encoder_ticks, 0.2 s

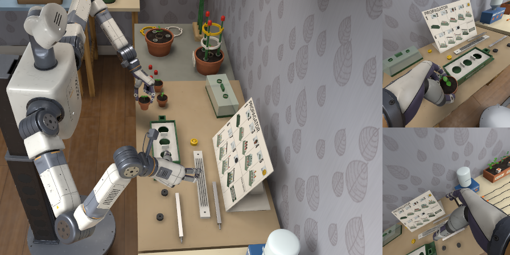R joints 37 49 10 113 -111 93 -104, 543 -328 1243, 29 77 -57, 86 -47 -19, 96, tips 15 -12 123, 24 105 124, 6 106 125, -10 40 66, -21 39 60. L joints 8 103 -50 130 55 -7 57, 360 301 943, -6 -45 -89, -99 13 1, 33, tips 15 -15 124, 15 -81 126, 6 -45 62, -10 -42 56, -22 -42 51. Torso joints 759. Camera 522 -1214 2295, 3 71 -71, 100 2 7
2472,2601,2160,3338,782,3106,860,96,15,-12,123,24,105,124,6,106,125,-10,40,66,-21,39,60,2138,3214,1480,3532,2678,1973,2696,33,15,-15,124,15,-81,126,6,-45,62,-10,-42,56,-22,-42,51,759

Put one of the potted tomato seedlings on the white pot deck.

2472,2601,2161,3337,782,3105,859,96,15,-12,123,24,106,124,5,106,125,-10,40,66,-21,40,60,2131,3049,1609,3535,2740,1774,2605,18,15,-26,124,16,-69,125,6,-45,63,-11,-42,56,-22,-42,51,759
